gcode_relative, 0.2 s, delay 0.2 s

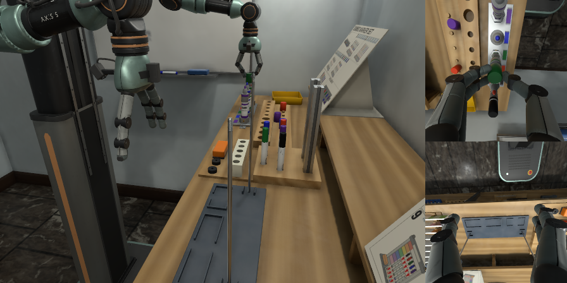R 243 -240 998, 0 0 -100, 0 100 0, 126, tips 0 -75 146, 12 74 147, -12 74 147. L 365 494 977, 0 -1 -100, -100 0 0, 16, tips 0 17 145, 12 -16 146, -12 -17 146. Base. Camera 487 -690 1201, -21 89 -41, 97 22 -2

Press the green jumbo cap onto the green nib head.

T1 G91 G1 X-0.3 Y-0.6 Z0.0
T2 G91 G1 X-0.6 Y-0.9 Z-8.0 A0.0 B0.0 C0.0 S1.1
